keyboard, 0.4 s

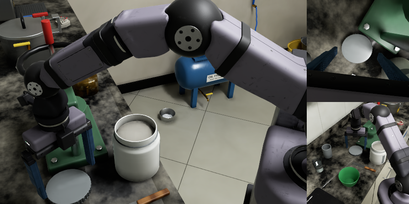R -208 602 514, 1 100 -1, 68 0 74, 128. Camera 656, 0 60 80, 100 0 0

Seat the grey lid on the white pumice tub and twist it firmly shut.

> a1 f13
